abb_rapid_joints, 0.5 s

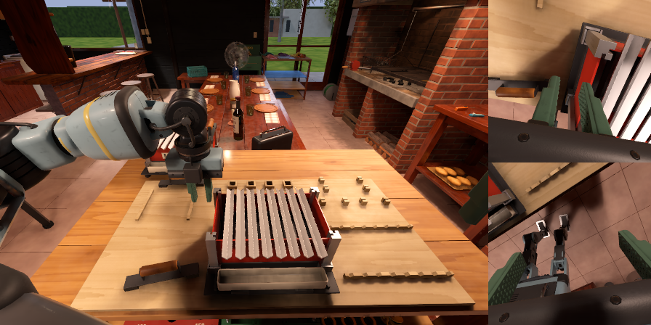R joints -12 137 42 113 -46 83 -133, 350 -252 334, 0 0 -100, 0 -100 0, 110. L joints 102 49 -82 112 -84 99 -99, 414 226 186, 1 0 -100, 30 -95 0, 24. Torso joints 511. Base. Head 17 34. Camera 106 27 525, 79 24 -57, 29 -96 0
T_ROB_R: MoveAbsJ [-11.8,137.4,42.4,113.1,-45.5,83.1,-133.3], vmax, fine, tool0;
T_ROB_R: g_MoveTo 110.0;
T_ROB_L: MoveAbsJ [102.3,48.7,-81.6,111.6,-84.3,99.2,-99.1], vmax, fine, tool0;
T_ROB_L: g_MoveTo 24.1;
Set_torso [511.2];
Set_base [0.0,0.0,0.0];
Set_head [16.9,34.4];

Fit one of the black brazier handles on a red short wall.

T_ROB_L: MoveAbsJ [102.4,48.6,-81.6,111.6,-84.3,99.2,-99.0], vmax, fine, tool0;
Set_base [-1.9,16.3,0.0];
